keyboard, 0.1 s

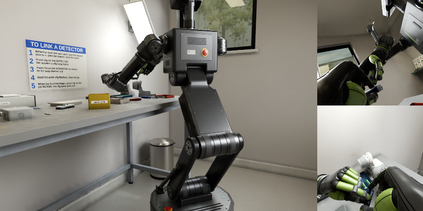R -146 -41 1649, -70 70 -11, -15 0 99, 23, tips 15 21 124, 15 73 125, 6 43 75, -10 40 67, -22 39 59. L -161 -21 1649, 89 43 15, -42 90 -8, 1, tips 16 -36 124, 16 -59 125, 7 -45 63, -10 -42 56, -22 -42 51. Base. Camera 988, 0 12 99, 100 1 0

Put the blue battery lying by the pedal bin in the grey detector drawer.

R> a1 f2 L> x1
